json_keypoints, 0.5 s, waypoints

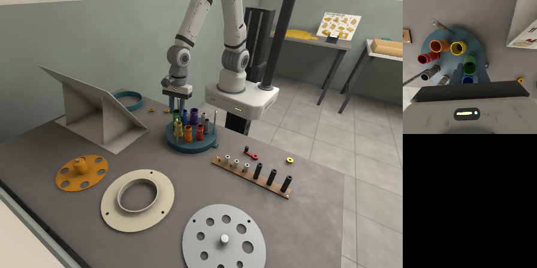R 476 -32 121, 16 5 -99, 28 -96 0, 32. Base. Camera 989 458 578, -64 -44 -63, -60 80 5
{"arm": {"points": [456.8, -37.5, 239.4, 468.4, -7.1, 121.0, 483.2, -56.8, 121.0]}, "base": [0.0, 0.0, 0.000]}

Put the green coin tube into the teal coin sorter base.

{"arm": {"points": [456.9, -37.0, 233.0, 473.1, -22.0, 114.6, 478.8, -41.6, 114.7]}, "base": [0.2, 0.0, 0.000]}
